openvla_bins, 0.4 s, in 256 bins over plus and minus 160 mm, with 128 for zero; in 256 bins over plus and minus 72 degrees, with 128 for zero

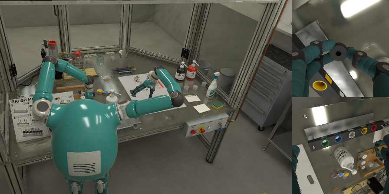R -30 -10 1709, -50 71 49, -81 -19 -56, 126, tips 0 -75 146, 12 74 147, -12 74 147. L -432 68 1864, -11 81 58, 11 -57 81, 14, tips 0 15 144, 12 -16 146, -12 -16 146. Base. Camera 1334, 11 -81 -58

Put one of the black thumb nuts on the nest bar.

128 128 128 128 128 128 255 128 128 128 128 128 128 128 128 128 151 151 84 128 128 127 0 128 128 128 128 128 128 128 128 128 128 128 128
